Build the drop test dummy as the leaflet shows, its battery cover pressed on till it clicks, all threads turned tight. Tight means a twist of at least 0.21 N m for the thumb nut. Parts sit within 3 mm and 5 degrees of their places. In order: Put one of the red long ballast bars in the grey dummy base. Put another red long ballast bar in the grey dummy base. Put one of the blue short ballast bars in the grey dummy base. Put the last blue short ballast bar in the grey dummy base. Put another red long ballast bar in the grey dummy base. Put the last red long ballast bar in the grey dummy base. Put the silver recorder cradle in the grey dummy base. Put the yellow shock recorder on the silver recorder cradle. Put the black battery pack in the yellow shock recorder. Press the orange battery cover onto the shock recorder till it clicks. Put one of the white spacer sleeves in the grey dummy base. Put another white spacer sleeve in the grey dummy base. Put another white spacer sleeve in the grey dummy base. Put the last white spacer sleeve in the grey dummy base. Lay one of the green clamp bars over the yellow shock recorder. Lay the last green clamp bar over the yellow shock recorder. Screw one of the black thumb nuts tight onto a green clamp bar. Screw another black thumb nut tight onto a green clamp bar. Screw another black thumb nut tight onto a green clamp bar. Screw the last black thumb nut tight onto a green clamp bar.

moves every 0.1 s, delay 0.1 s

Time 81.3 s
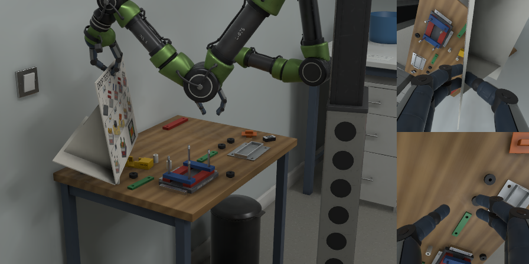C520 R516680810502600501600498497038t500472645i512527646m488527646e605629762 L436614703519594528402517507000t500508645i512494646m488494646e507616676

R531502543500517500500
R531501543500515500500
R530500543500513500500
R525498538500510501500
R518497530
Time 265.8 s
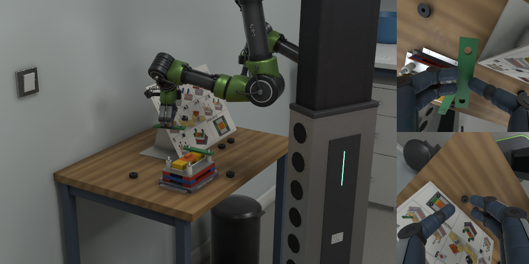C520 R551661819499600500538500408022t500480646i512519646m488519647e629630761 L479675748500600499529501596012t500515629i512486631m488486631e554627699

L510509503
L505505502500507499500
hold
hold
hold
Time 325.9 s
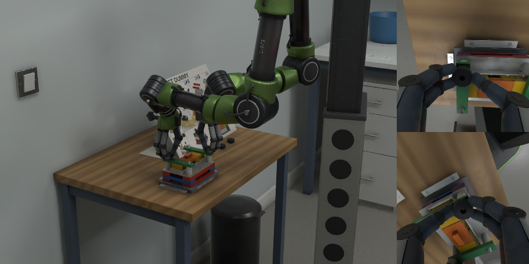C520 R511687729502600496550496414020t500480644i512516645m488517646e591629766 L479687714497600497567504574020t500520644i512482646m488484645e543629656

R501499500501505500500t500499500i500499500m500500501 L501499501501506499500t500499500i500501500m500501500
R501499500500473500500t500498500i500501500m500502500 L501499501500474499500t500501500i500499500m500499500
R500499500500448500500t500497500i500503500m500503500 L500499501500449500500t500502500i500497500m500497500
R500499499500434500500t500497500i500503500m500503500 L500499501500434500500t500502500i500497500m500497500
R500500499500427500500m500503500 L500499500500427500500i500497500
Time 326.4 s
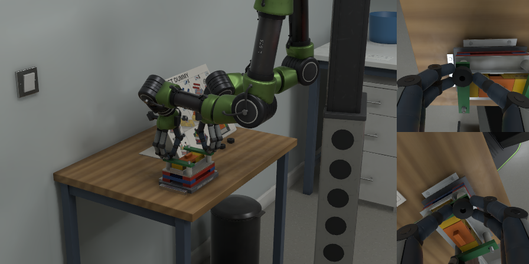C520 R511687729503600497562496422026t500477644i512519646m488520646e591629765 L478686714498600496556504583025t500522644i512480646m488481646e542629657

R500499500500431501500t500503500i500497500m500496499 L500499500501430500500t500497500i500503499m500504499
R500499500500440502500t500516495i500487496m500486495 L500499500501440501500t500486495i500513496m500513496
Rt500526489i500479492m500478491 L501499501501464501500t500475489i500521492m500521492
R500499500500495502500t500501500i500499500m500499500 L501499500501496501500t500474487i500521492m500522491
R501499500500528501500t500511497i500491497m500492498 L501499500500528501500t500476489i500519493
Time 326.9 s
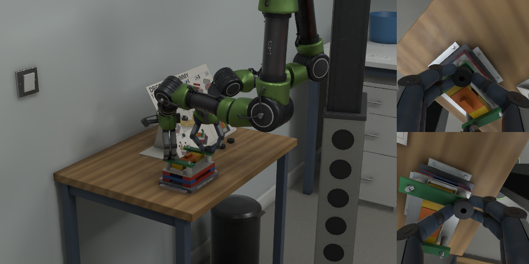C520 R511687729504600500600496492020t500480643i512517645m488517645e601627770 L478686715502600496477504597020t500519643i512482645m488483645e552630651

R501499500500552500500t500521492i500483494m500483494 L501499500500552501500t500478490m500520492
R501500500500567500500t500523490i500482493m500481493 L501499500500567500500t500479491i500518493m500517493
R501499500500574500500 L501499499501574500500t500480492i500517494
R501499500501571501500t500520492i500485495m500483494 L502499499501571499500t500481492m500516494
R501499500501561500500t500519493i500486495m500484494 L502499499501561499500i500516494
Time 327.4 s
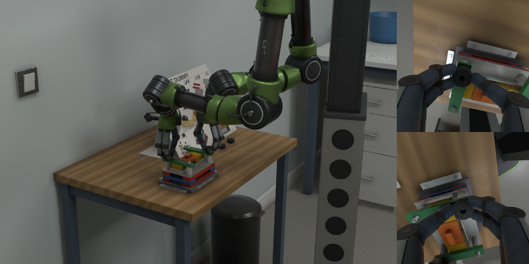C520 R511687729503600496565495424019t500480644i512516645m488517646e594628767 L478686714497600496552505585020t500519643i512482645m488484645e545629655

Rt500510497i500493498m500492498 L501499500501537499500t500490497i500508498m500508498
R501499500501505500500t500499500i500499500m500499500 L501499500501505499500t500499500i500501500m500501500
R500499500501473500500t500499500i500501500m500501500 L501499501500473499500t500501500i500499500m500499500
R500500499500448500500t500498500i500502500m500502500 L500499501500448499500t500502500i500497500m500498500
R500500499500434500500t500498499i500502499m500503499 L500500501500434500500t500502499m500498499
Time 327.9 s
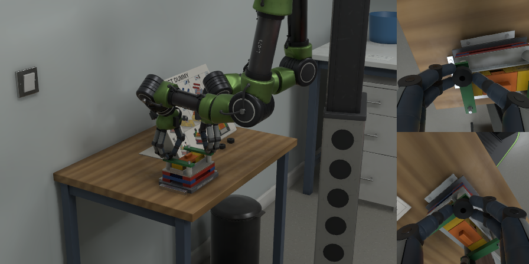C520 R511687729502600497547496412024t500478644i512518646m488518646e589629764 L478686714497600497570504572024t500522644i512481646m488482646e540629658

R501500500500427500500t500498500i500501499m500503500 L500499500500427500500
R501499500500430501500t500502502i500501501m500499501 L501499500500431500500t500498501i500502500m500503500
R500499500500440502500t500501502i500502501 L501499500501440501500t500486497i500512497m500513497
Rt500503501 L501499501501464501500t500475491i500520493m500520493
R500500500499496501500t500503499i500497499m500497499 L500499500501496501500t500474488i500521492m500522491
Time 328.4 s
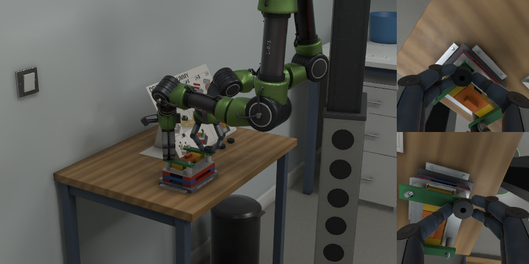C520 R511687729504600500599496486026t500477646i512521647m488519647e600627770 L478686714501600496483504598021t500520644i512482645m488482646e551630651

R501500500499528500500t500513495i500487496m500489496 L501499500501528501500t500476489m500522491
R501500500500552500500t500514495i500487496m500488496 L502500499500552501500t500479491i500518494m500520493
R501499501500567500500t500509497i500492498m500493498 L502500500500567500500t500481492i500515494m500518493
R502499501501573501500t500510497i500492498m500493498 L502499499500574500500t500483493i500514495m500516494
R502499501501570501500 L502499499501571499500t500484494i500513496m500515495
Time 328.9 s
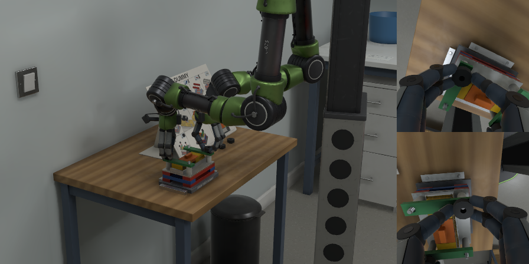C520 R511687729504600497580495440020t500480644i512518646m488516646e596628768 L478686714498600496532505594020t500520644i512483646m488483646e548630653

R502499500501560500500 L502499499501561499500t500485495i500512496m500514495
Rt500505499i500496499m500496499 Lt500492498i500506498m500507498
R501499500501505499500t500499500i500499500m500499500 L501499500500505499500t500499500i500500499m500500501
R501499500501472500500t500499500i500502500m500502500 L501500500500473499500t500501500i500498500m500498500
R501499499500447500500t500497500i500503500m500503500 L500500500500448500500t500502500i500497500m500497500
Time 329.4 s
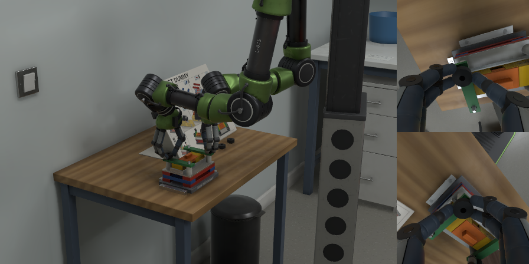C520 R511687729501600496534496406022t500479645i512519646m488517646e588629763 L478686714497600498578504562023t500521644i512482646m488482647e539629659

R501499499500433500500t500497500i500504500m500504500 L500500500500434500500t500503499i500496500m500497499
R500499499500426500500t500496500m500504500 L500499501500427500500i500497500
R499499499500430501500t500504499i500497499m500497499 L500499501501430500500t500498501i500501501m500502500
R499499499499440502500t500515496i500488497m500488497 L500499501501440501500t500498502
R499499499499456502500t500525490i500480493m500479493 L500499500501457501500
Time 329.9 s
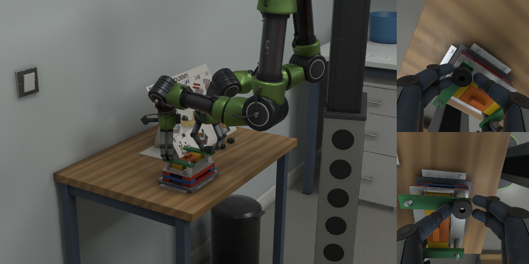C520 R512687729505600500596495471026t500477645i512521646m488519646e597628769 L478686714501600496498504600027t500523644i512479646m488480646e549630653

R499499499499475502500t500528487i500479492m500478491 L500499500501475501500t500501500i500501500m500500501
Rt500523489i500484493m500482492 Lt500492497i500507498m500507498
Rt500520492i500485495m500483494 Lt500484493i500513495m500514495
Rt500517494i500487496m500485495 Lt500482493i500514495m500515494
Rt500515494i500488496m500486495 Lt500485494i500513495m500514495
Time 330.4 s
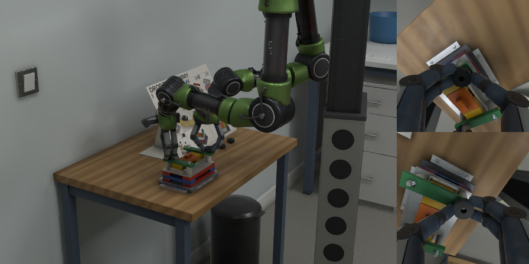C520 R511687729504600500600496500018t500481644i512517645m488516646e602626770 L478686715502600497468503595020t500519644i512483646m488481646e553630650

R501499499500502501500t500513495i500489496m500487495 L501499500500502501500t500492497i500509497m500509497
R501499500500513501500t500511496i500491497m500489496 L502499500500514500500t500493498i500508498m500508498
R501499500500528500500t500510496 L502499500500529500500i500507498
R501499500500547500500t500510497i500493498m500490497 L502499500500548500500i500508498
R501499500500562500500t500510497 L502499500500562500500t500493498i500507498m500507498
R501499500501571500500m500491497 L503499500500571500500
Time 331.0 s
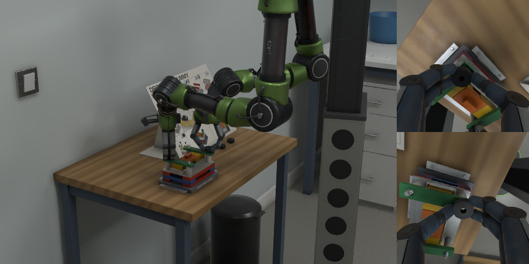C520 R511687729504600499597496475019t500480644i512517645m488516646e600627770 L478686715500600496495504600020t500519644i512483646m488482646e551630651

R501499501501574501500i500494498 L503499499501573500500t500494498i500506498m500506498
R502499500501566500500t500510497m500492497 L502499499501565499500t500493498
R502499500501552500500t500507498i500496499m500494498 L502499499501550499500t500494498i500505498m500505498
R501499500501521500500t500502499i500498499m500498499 L502499500500520499500t500498500i500502500m500502500
R501499500501489500500t500499500i500501500m500501500 L501499500500488499500t500501500i500499500m500499500
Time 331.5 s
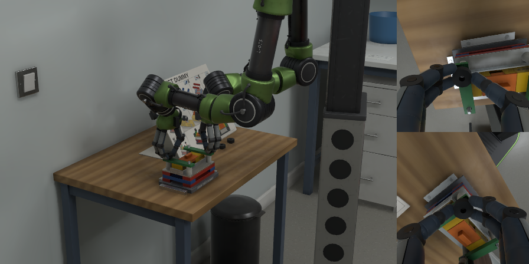C520 R511687729501600496537496407020t500480645i512517646m488517646e589629764 L478686714497600498577504563020t500519644i512483646m488482646e540629658

R500499499501459500500t500498500i500502500m500502500 L501499500499458500500t500502500i500498500m500498500
R501499499500440500500t500497500i500503500m500503500 L500500500499439500500t500503500i500497500m500497500
R501500499500429500500t500496500i500504500m500504500 L500500500500429500500t500504500i500496500m500496500
R501500500500427500500t500499501i500502501m500501501 L500499500501427500500t500502501i500501500m500501500
R500499500500434501500t500510498i500493499m500492498 L500499501501434501500t500491498i500508498m500508498
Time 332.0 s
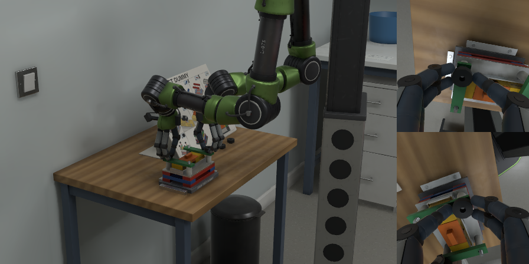C520 R511687729504600497576495436027t500476645i512520646m488520646e594628767 L478687714499600495538505593028t500523645i512479647m488478647e546630655

R499499500500449502500t500521492i500484495m500483494 L500498501501449501500t500480493i500517494m500517494
R499499500499480502500t500529486i500477491m500477490 L500499501501479501500t500472486i500523490m500523490
R500499500499511501500t500523489i500484493m500481492 L500499500501511501500t500478490i500520492m500517493
R501499500500541501500t500520492i500485495m500481493 L501498500501541501500t500483493i500517494m500513495
R501499500500560500500t500517493i500487495m500483494 L501498500501560501500t500490497i500512496m500508498
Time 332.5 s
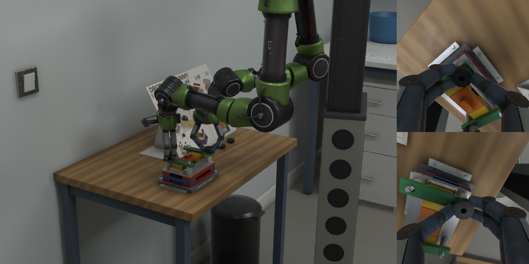C520 R511687729504600499599496487019t500481643i512516645m488517646e601627770 L478687715501600496482504598018t500518643i512483646m488484645e552630651

R502499500501571501500t500516494i500488496m500484495 L502498500501571500500t500488496i500513496m500509497
R502499500501574501500t500515494i500490496m500486495 L502498500501573500500m500510497
R502498500501566501500t500514495i500491497m500487495 L502498500501566499500t500486494i500514495
R502498500501551500500t500511497i500493498m500490497 L501498500501551499500t500490497i500510497m500508498
R501499500501520499500t500504499i500498499m500497499 L501498500500521499500t500496499i500503499m500503499
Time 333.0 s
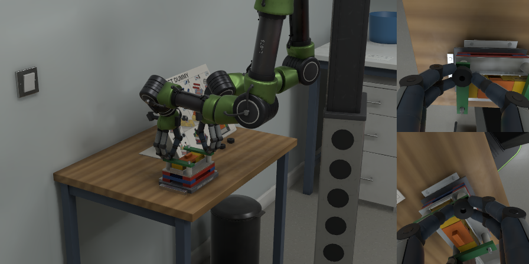C520 R511687729501600496549496413019t500480644i512516645m488517646e590629765 L478687714497600497567504574019t500519644i512483646m488484645e542629657

R501499500501489499500t500499500i500501500m500501500 L501498501500489499500t500501500i500499500m500499500
R500499500500459499500t500498500i500502500m500502500 L501499501500459500500t500502500i500498500m500498500
R500499499500440500500t500497500i500503500m500503500 L500499501500440500500t500503500i500497500m500497500
R500499499500429500500t500497500i500503500m500503500 L500499500500429500500t500503500i500497500m500497500
R500500499500427501500t500499501i500502501m500500501 L500499500500427500500t500502501i500500501m500499500
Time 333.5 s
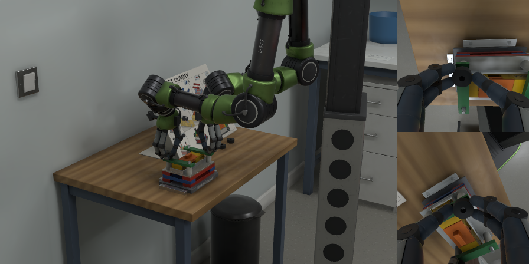C520 R511687729503600497562495422025t500477645i512519646m488519646e591629766 L478686714498600496556504583025t500522644i512480646m488481646e543629656

R500499500500435502500t500510498i500493499m500491498 L500499500501435501500t500491498i500509498m500508498
R500499500499450502500t500521492i500484495m500482494 L500499501501450501500t500479493i500518494m500517495
R500499500499480502500t500528486i500477491m500477490 L500499500501480501500t500471486i500524490m500523491
R501499500499511501500t500523490i500483493m500481492 L501499500501511501500t500477489i500520491m500518493
R501499500500541500500t500519492i500485494m500482493 L501499500500541501500t500481492i500519493m500516494
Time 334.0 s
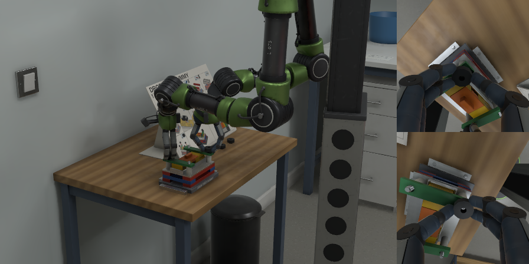C520 R511687729504600500600496491019t500481644i512516645m488517646e601627770 L478686715502600496477504597020t500519644i512482646m488483645e552630651

R501499500500561500500t500517494i500487496m500484494 L502499500500561501500t500487496i500514496m500511497
R502499500501571500500t500515494i500488496m500485494 L502499499501571500500t500488496i500513496m500510497
R502499500501573501500t500515495i500490497m500486495 L502499499501574500500m500511497
R502499500501566501500t500514496i500491497m500487496 L502499499501566499500t500487495i500513495
R502499500501552500500t500510497i500493498m500491497 L502499500501552499500t500490497i500509497m500507498
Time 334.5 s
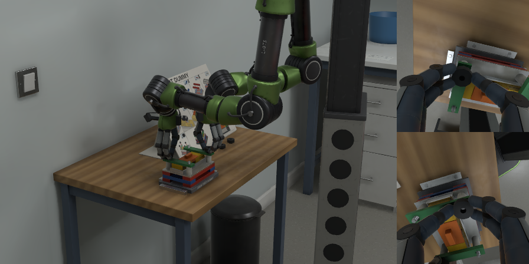C520 R511687729503600496566495425020t500480644i512516646m488517646e592629766 L478686714497600496551504586020t500520644i512482647m488484646e544629656

R501499500501521500500t500504499i500498499m500497499 L501499500500521499500t500497499i500503499m500502499
R501499500501489499500t500500499i500501500m500501500 L501499500500489499500t500501500i500499500m500499500
R501499500500458500500t500498500i500502500m500502500 L500499501499459500500t500502500i500498500m500498500
R501499499500440500500t500497500i500503500m500503500 L500500501500440500500t500503500i500497500m500497500
R500499499500429500500t500497500i500503500m500503500 L500500501500430500500t500503500i500496500m500496500
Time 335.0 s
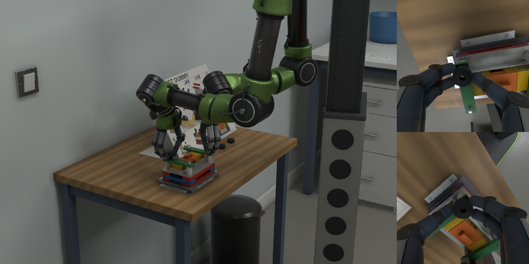C520 R511687729502600497546496412024t500478644i512518646m488519646e589629764 L478686714497600497570504572024t500522645i512481647m488482646e541629658

R500499499500427501500t500499501i500501501m500499500 L500500500501427500500t500501501i500501500m500500501
R499499500500435501500t500510498i500492499m500491498 L500499500501435500500t500491498i500509498m500508498
R499499500500450502500t500521492i500483494m500482494 L500499500501449501500t500479493i500518494m500517495
R499499500500480502500t500502500i500498500m500499500 L501499500501480501500t500499501i500499500m500499500
R501499500499511501500t500510496i500492497m500492497 L502499500501511501500t500494498i500506498m500506498
